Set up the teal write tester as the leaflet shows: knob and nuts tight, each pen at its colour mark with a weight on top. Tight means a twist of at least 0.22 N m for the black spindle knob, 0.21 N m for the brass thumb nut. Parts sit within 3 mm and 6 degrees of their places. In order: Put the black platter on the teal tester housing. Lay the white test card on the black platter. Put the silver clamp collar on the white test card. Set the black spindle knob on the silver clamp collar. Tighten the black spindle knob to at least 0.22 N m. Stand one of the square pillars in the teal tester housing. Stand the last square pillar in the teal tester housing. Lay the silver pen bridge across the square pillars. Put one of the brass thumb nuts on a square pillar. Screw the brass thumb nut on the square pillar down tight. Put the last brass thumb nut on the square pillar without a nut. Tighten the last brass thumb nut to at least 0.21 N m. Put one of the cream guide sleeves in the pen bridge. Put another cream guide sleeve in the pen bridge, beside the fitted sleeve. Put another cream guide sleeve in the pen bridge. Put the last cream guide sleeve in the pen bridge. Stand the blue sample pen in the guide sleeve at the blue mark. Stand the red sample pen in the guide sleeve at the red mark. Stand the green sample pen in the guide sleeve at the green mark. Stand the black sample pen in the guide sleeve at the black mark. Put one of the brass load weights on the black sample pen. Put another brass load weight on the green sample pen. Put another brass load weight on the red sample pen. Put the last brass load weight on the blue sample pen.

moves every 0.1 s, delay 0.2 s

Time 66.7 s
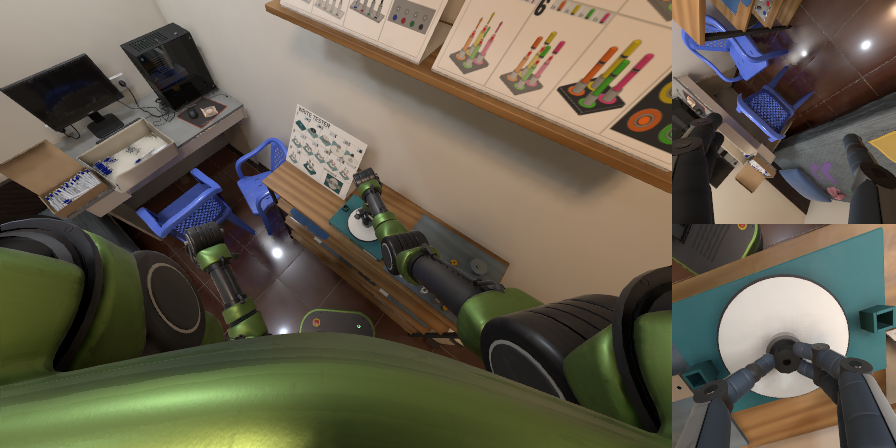C564 R535722364499600505469495595019t500482644i512518645m488520647e545636298 L391692318465582545487544411126t500575645i512426647m488426647e456653234

R501498498499578501500
R501498498499578501500
R501498499500578502500m500489496
R501499499500578502500
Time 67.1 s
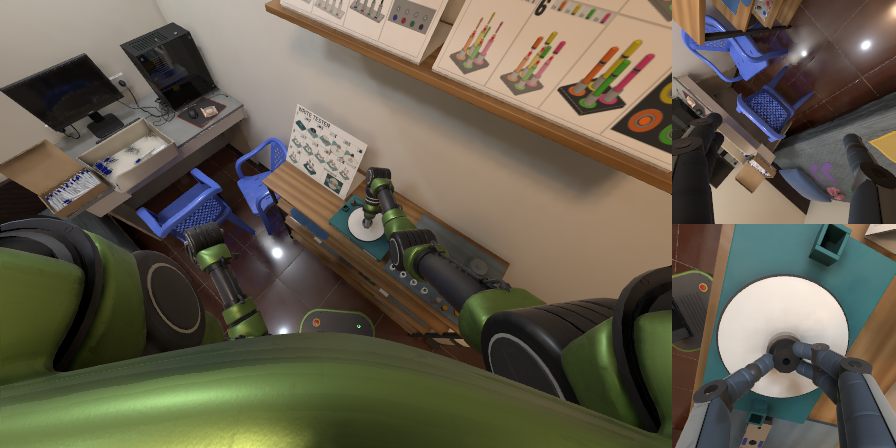C564 R535722364503600504544495590019t500482645i512517645m488519646e550637296 L391692318465582545487544411126t500575645i512426647m488426647e456653234

R501499499501578502500i500493498m500491497
R501499499501578501500
R501498499501578501500
R501499499501578501500
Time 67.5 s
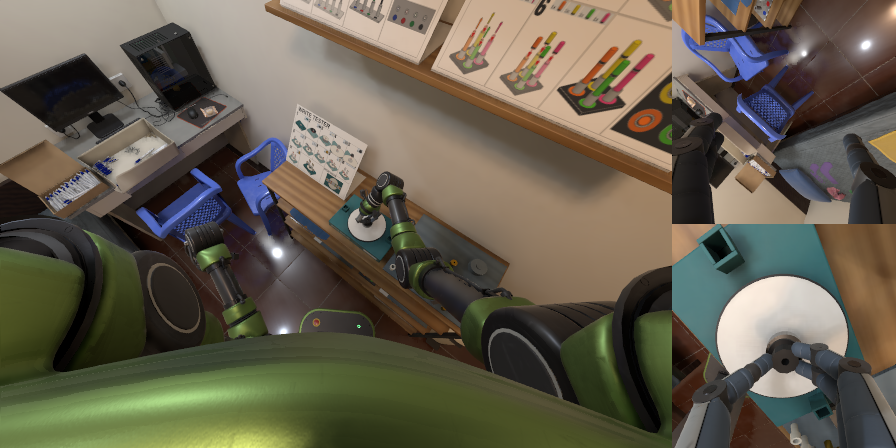C564 R535722365505600501597495522019t500481645i512516645m488518646e553645285 L391692318465582545487544411126t500575645i512426647m488426647e455653234

R502499499502577501500
R502499499502574501500
R502499498503566501500t500510497i500495499m500493498
R502499498503556501500t500508498i500497499m500495499
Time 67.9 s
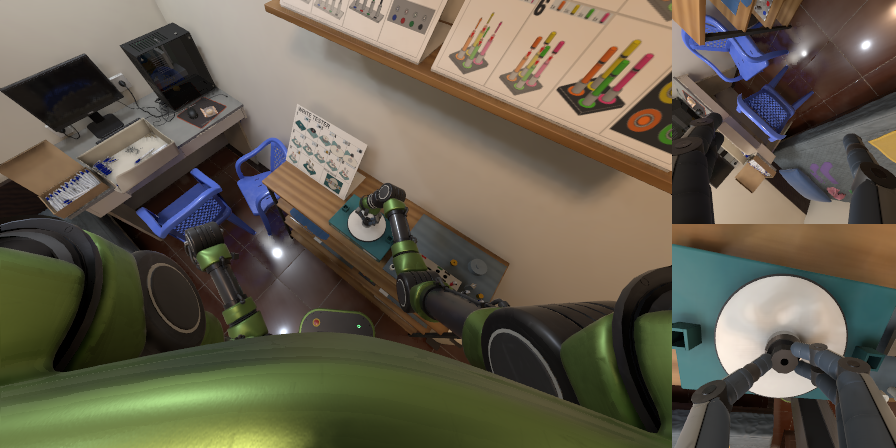C564 R535723365504600496579494439019t500480645i512515645m488517646e553650272 L391692318465582545487544411126t500575645i512426647m488426647e455653234

R502499498503538500500t500503499i500499499m500498499
R501499499502521500500t500500499i500501500m500501500
Rt500499500i500503500m500502500
Rt500498500i500504500m500504500
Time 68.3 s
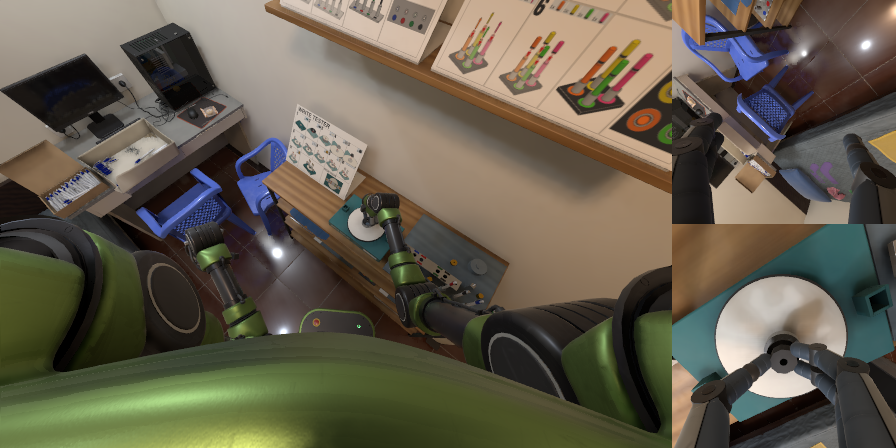C564 R535722365501600496539496408021t500478645i512516645m488517646e552652267 L391692318465582545487544411126t500575645i512426647m488426647e455653235

Rt500497500i500505500m500505500
Rt500492500i500509501m500509500
Ri500509501
Rt500496500
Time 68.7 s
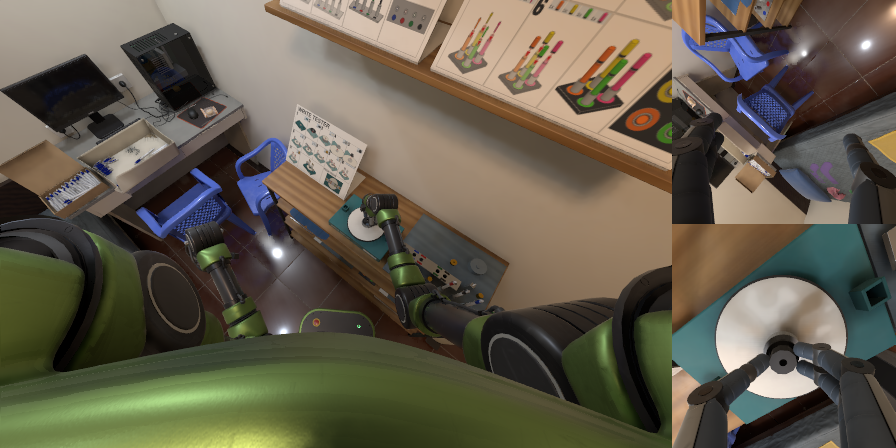C564 R535723366501600497537496407030t500474645i512521645m488523646e552652267 L391692318465582545487544411126t500575645i512426647m488426647e455653235

hold
hold
R500500499
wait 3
R500493500500493500500
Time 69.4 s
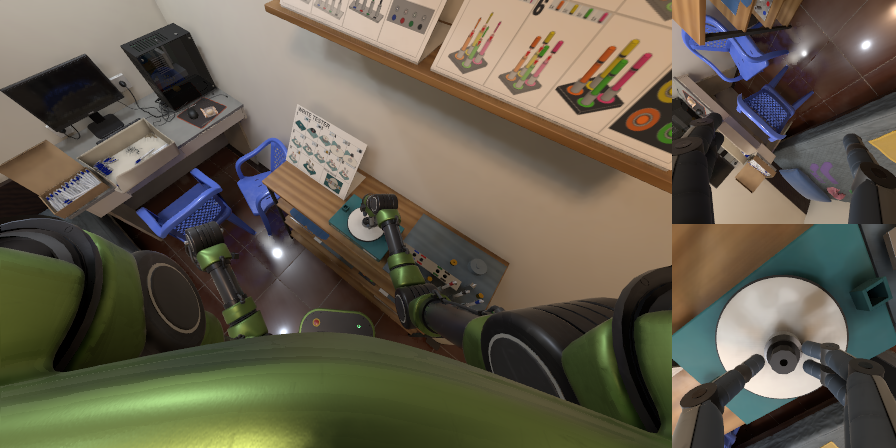C564 R535723366501600497537497407041t500470645i512527646m488528646e552652266 L391692318465582545487544411126t500575645i512426647m488426647e455653235

R500488500500484500500
R500485500500469500500
R500487500500456500500
R499491501500443500500
